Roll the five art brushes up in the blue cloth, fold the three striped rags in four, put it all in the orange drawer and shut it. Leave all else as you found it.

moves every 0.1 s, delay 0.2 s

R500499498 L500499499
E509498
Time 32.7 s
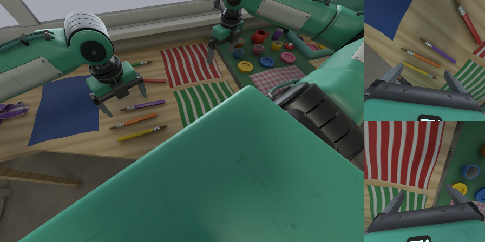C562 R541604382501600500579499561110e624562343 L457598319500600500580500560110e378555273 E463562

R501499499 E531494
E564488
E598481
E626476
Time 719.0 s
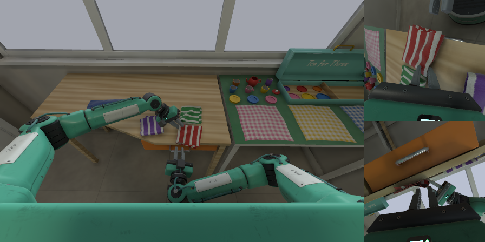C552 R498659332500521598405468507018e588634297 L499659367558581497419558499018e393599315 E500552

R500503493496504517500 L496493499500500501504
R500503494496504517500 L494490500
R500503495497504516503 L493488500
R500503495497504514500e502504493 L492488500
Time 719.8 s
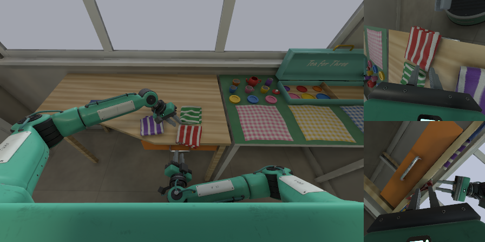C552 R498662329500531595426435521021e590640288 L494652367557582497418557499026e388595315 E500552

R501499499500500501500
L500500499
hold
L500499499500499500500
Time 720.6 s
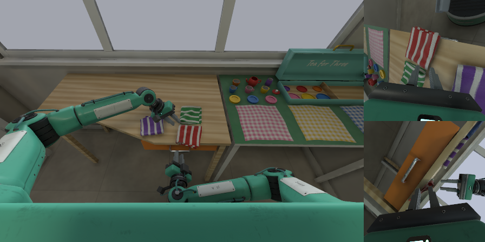C552 R498662329500532595431431523024e590640287 L493651367557582498418557495029e387595314 E500552

R500506501498503506500 L494498498496491502500
R500506502498504507500 L493498497496490502500
R500507503498504509500 L491498497496488503500
R499507502498504509500 L491497497496487503503
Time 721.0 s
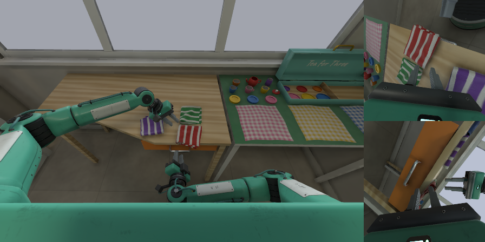C552 R497665330501534594438426528024e589641285 L490650366555583501418554483029e384594313 E500552

R499508502498504509500 L491496496495487503500e494493499
R499509503497504510503 L490497497495486503500e494492499
R499509503497504511500 L489497497494485504500
R499509503497505511500 L489497496494485504500
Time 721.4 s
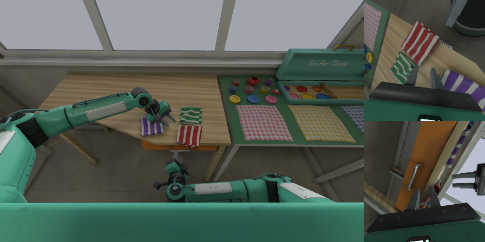C552 R497669331502538593451420534024e588643283 L486649365551586505421549464032e381591312 E500552

R499509503497505511500 L488497496494485504500
R499509504497504511504 L487497496494484504500
R499509503497504511500 L487497497494483504503
R499509503497505510500e498502497 L488496496494483504500
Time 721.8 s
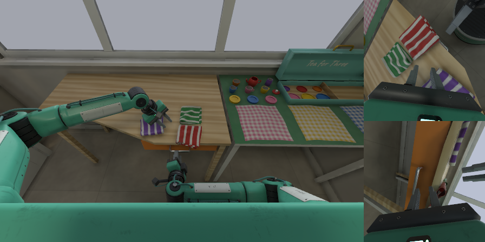C552 R496673333501543590468414541028e588645280 L480649364544590509431540440032e378589311 E500552

R499508503497505510500 L488496496493483504500
R499508503497504510500 L488496496493483504500
R499507502498504509500 L487497497494482504500
R500507502498503508503 L488497496494483504500
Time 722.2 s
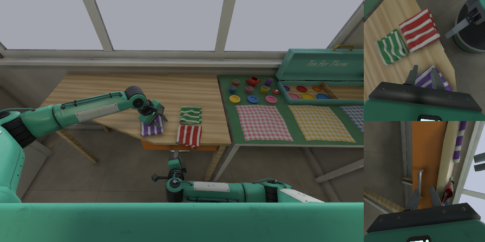C552 R496677335501547588484413546028e587646278 L475648363536593510446530421035e376587309 E500552

R499506502498503508500 L488497496493483504503
R500505502498503507500 L488497497493483504500
R499504501498502506500 L488497497494484504500
R500503501499502504500 L488497496494485504500
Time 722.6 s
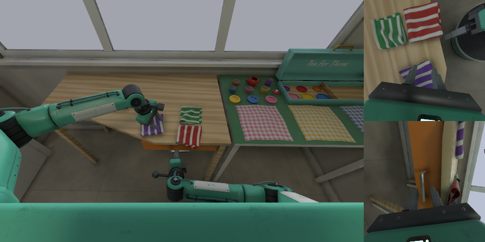C552 R495680336500549587494413549031e587647276 L470647362530595510464520409038e375586309 E500552

R500502500499502503500 L489497496494485504500e499494502
R500501500500501502500 L490497496495486504500
L490497497495487504503
L491497497495487503500
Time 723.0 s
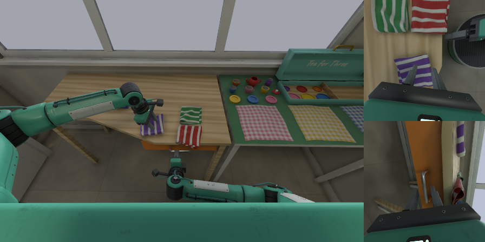C552 R495680336500550586499414550031e586647275 L465645360522597507484511402038e374584309 E500552

L492497497496488503500
L493497497496489503500
L494498497496491502500
L495498498497492502500
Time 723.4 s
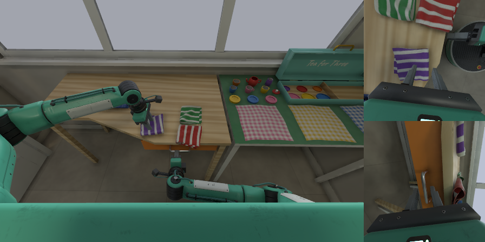C552 R495681336500550587499413550031e586647275 L461645359517598504503504400041e373583309 E500552

L495498498498493502503
L496498499498495501500
L497499498498496501500
hold
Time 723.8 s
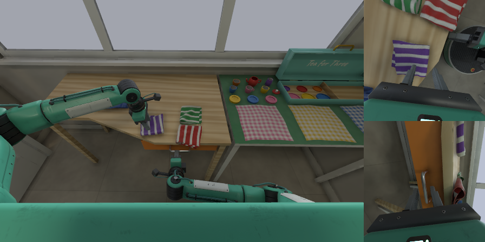C552 R495681336500550587499413550031e586647275 L459644359515599502511501401044e373583308 E500552

L500499499
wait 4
R501500499
hold
hold
hold
R501501503
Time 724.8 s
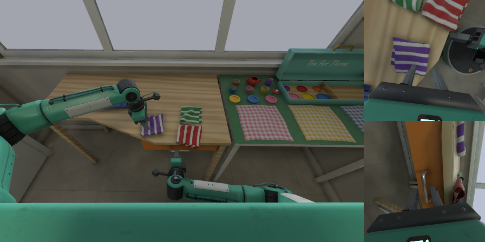C552 R495681336500550587499413550031e587647275 L459644359514599502513500401044e373583308 E500552

R501502506500500500497
R501504509
R501505510
R501506511
R501506511e498496508
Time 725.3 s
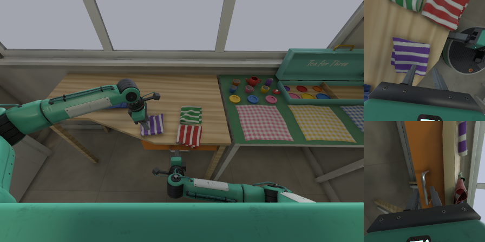C552 R495683340500550587499413550028e586647276 L459644359514599502513500401044e373583308 E500552

R501505511
R500504510500500501497
R500503507
R501502504500500500500
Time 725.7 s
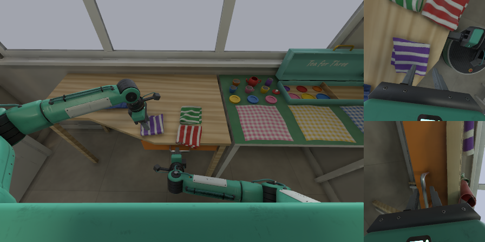C552 R495686344499550587500413550025e585646278 L459645359514599502513500401044e373583308 E500552

hold
hold
R500499499500500500491
hold
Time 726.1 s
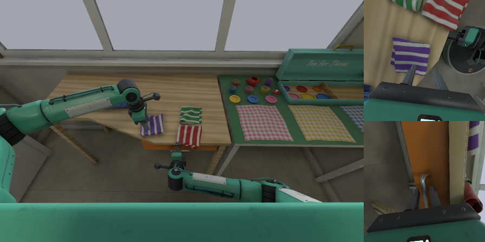C552 R495686346500550587500413550025e585646279 L459645359514599502513500401044e373583308 E500552

R501499499500500500493
hold
R501499499500500500494
R501499499500500500494
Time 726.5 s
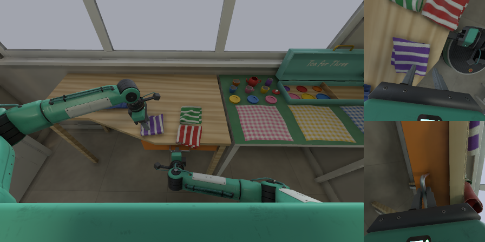C552 R495686346500550586500414550012e585646279 L459645359514599502513500401044e373583308 E500552

R501499499500500500494
hold
hold
hold
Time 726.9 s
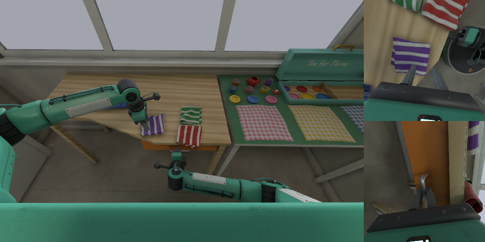C552 R495686346500550586501414550012e585646278 L459645359514599502513500401044e373583308 E500552

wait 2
R501499497
R501499495
R501499491499499499500
R501499487
R501499484
R501499484499500499500
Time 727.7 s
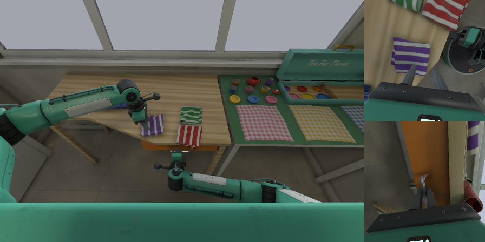C553 R495686343499551586501414551012e585646277 L459645359514599502513500401044e373583308 E500552

R501499484
R501499485498500499500
R501499485
R501499487
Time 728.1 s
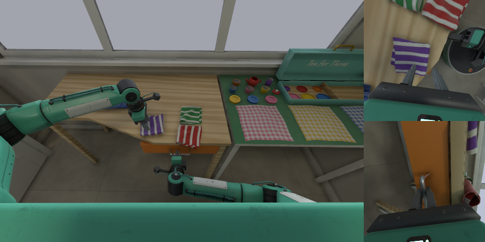C552 R495686339499552586501414552012e586647275 L459645359514599502513500401044e373583308 E500552

R501499489499499499500
R501499491
hold
hold
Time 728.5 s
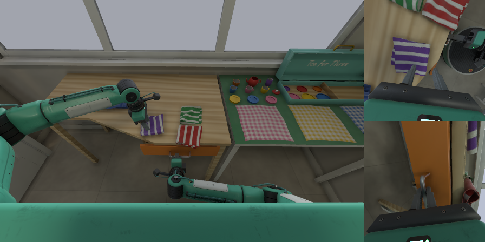C552 R495686337499553585501415553012e586648274 L459645359514599502513500401044e373583308 E500552

hold
R501500492497500499500
R501500489495500498500
R502500485493500498500
R502500483492499498500
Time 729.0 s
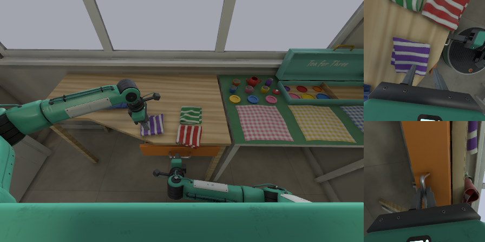C552 R495686336499555584501416555012e586648273 L459645359514599502513500401044e373583308 E500552

R502500481490499498500e502500500
R502501480489500498500
R502501479489500498500
R502501477489500498500
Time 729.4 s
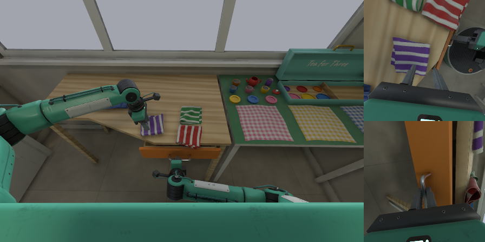C552 R495686330500565576500424565012e587648273 L459644359514599502513500401044e373583308 E500552

R502501477489499499500
R503501479489499499500
R503501479490500498500
R503501477490500498500
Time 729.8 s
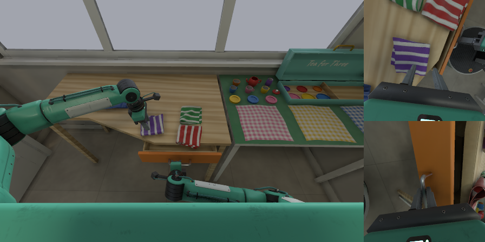C552 R495686323499575566500434575012e587649270 L459644359514599502513500401044e373583308 E500552

R503501475490500498500
R503502474489499498500
R503502474489499498500
R504502473489500498500e499501495
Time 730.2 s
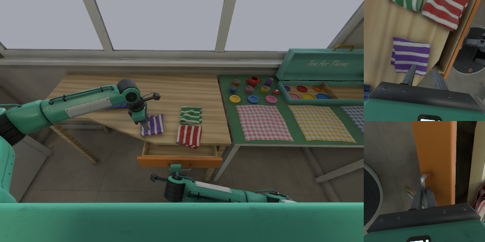C552 R495686316500582557500443582012e586650267 L459644359514599502513500401044e373583308 E500552

R504502473490500498500
R504502475491499498500
R504502478491499498500
R504502481492500498500
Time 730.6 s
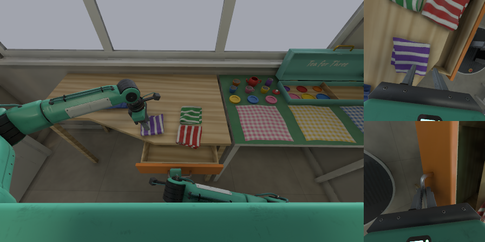C552 R495687307500589546500454589012e586651265 L459645359514599502513500401044e373583308 E500552

R504503485494500498500
R504503488496499498500
R504503492497499498500
hold
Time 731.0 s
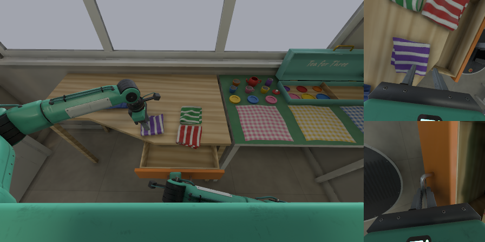C552 R495687302500592539500461592012e585651263 L459645359514599502513500401044e373583308 E500552

hold
R504503495
R504503493497499498500
R503502490496499498500
R503502488496499498500
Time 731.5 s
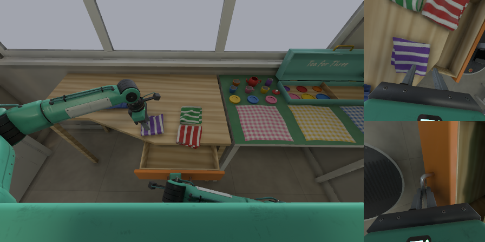C552 R495687301500593538500462593012e585652263 L459645359514599502513500401044e373583308 E500552

R503502488496499498500
R502502489
R502502489497499498500
R502502488
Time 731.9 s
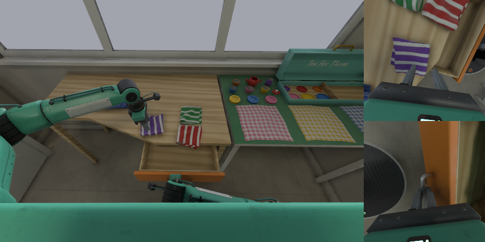C552 R495687298500594535500465594012e584652262 L459645359514599502513500401044e373583308 E500552

R502502488497499498500
R502502489
R502502489
R502502489498499499500
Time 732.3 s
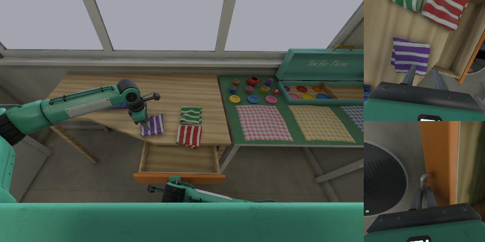C552 R495687296500594533500467594012e584652260 L459645359514599502513500401044e373583308 E500552

R502502489
R502502489
R502502489498499499500
R502502489
